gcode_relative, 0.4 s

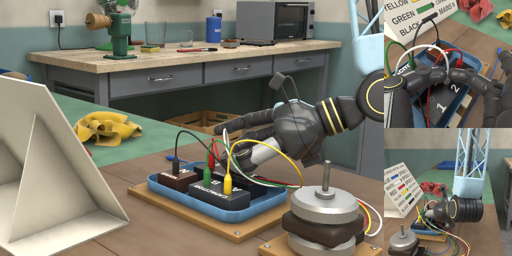R 777 -52 70, 72 -53 -44, -58 -81 2, 1, tips 0 -14 156, 30 95 176, 0 10 159, -30 96 176. Base. Camera 1174 658 333, -41 -88 -25, -91 42 1

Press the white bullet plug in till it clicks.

G91 G1 X-0.1 Y0.3 Z9.6 A0.0 B0.0 C0.0 S0.0
